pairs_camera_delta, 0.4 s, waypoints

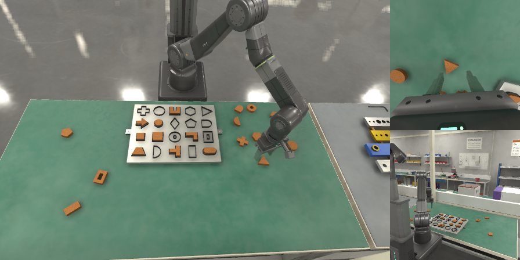R 279 100 933, -8 59 81, -91 29 -30, 55. Base. Camera 853, 7 -59 -80

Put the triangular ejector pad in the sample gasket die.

position x=+10 y=+5 z=-1 rotation rx=+0.1 ry=-0.6 rz=-0.8
